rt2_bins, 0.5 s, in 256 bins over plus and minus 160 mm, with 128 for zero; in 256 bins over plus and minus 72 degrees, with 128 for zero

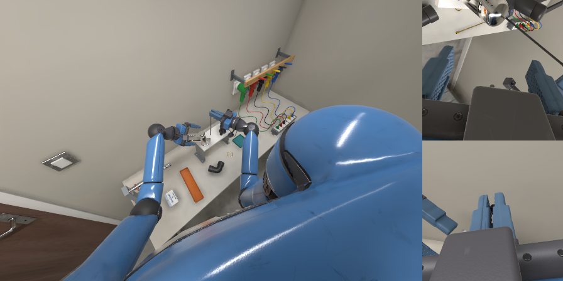R 571 -349 430, 90 43 0, 43 -90 0, 7. L 551 -221 342, -1 -78 -63, 32 -60 74, 94. Base. Camera 92 -39 961, 50 -31 -81, -53 -85 0

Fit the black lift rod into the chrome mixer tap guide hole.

0 124 140 119 129 128 150 255 128 128 128 128 128 128 0 128 128 128
